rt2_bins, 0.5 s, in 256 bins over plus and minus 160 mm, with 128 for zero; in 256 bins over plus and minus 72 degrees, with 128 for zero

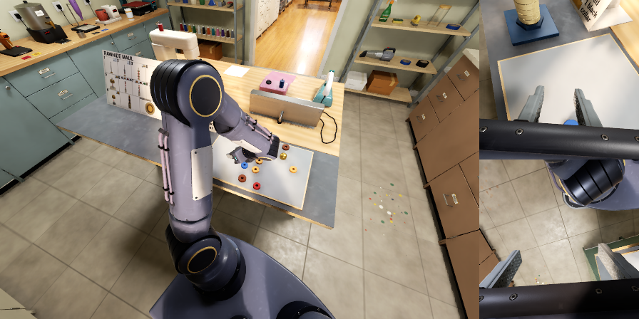R 179 -279 350, 0 0 -100, 0 100 0, 110. L 413 340 98, 14 70 -70, 98 -19 0, 42. Camera 33 43 653, 51 36 -78, 57 -82 0

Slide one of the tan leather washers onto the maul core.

0 128 127 128 128 128 128 0 143 51 109 128 128 118 153
